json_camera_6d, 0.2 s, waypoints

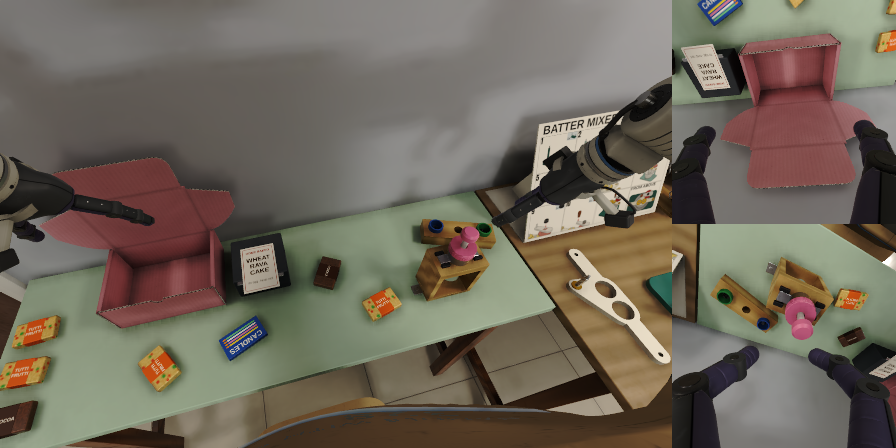R 296 -22 531, -21 35 91, -81 47 -36, 46, tips 0 -32 146, 0 31 146. L -351 4 448, -6 31 95, -98 15 -11, 126, tips 0 75 146, 0 -74 147. Base. Camera 692, 0 -61 -80
{"right": {"position": [0.296, -0.022, 0.531], "rotation": [0.552, 0.813, -0.185, -0.807, 0.466, -0.362], "gripper": 0.046, "thumb": [0.000, -0.032, 0.146], "index": [0.000, 0.031, 0.146]}, "left": {"position": [-0.351, 0.004, 0.448], "rotation": [0.177, 0.941, -0.290, -0.982, 0.149, -0.113], "gripper": 0.126, "thumb": [0.000, 0.075, 0.146], "index": [0.000, -0.074, 0.147]}, "base": [0.000, 0.000, 0.000]}

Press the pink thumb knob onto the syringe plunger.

{"right": {"position": [0.327, -0.046, 0.510], "rotation": [0.553, 0.811, -0.193, -0.808, 0.465, -0.362], "gripper": 0.046, "thumb": [0.000, -0.032, 0.146], "index": [0.000, 0.031, 0.146]}, "left": {"position": [-0.350, 0.004, 0.449], "rotation": [0.176, 0.941, -0.290, -0.982, 0.149, -0.114], "gripper": 0.126, "thumb": [0.000, 0.075, 0.146], "index": [0.000, -0.074, 0.147]}, "base": [0.000, 0.000, 0.000]}
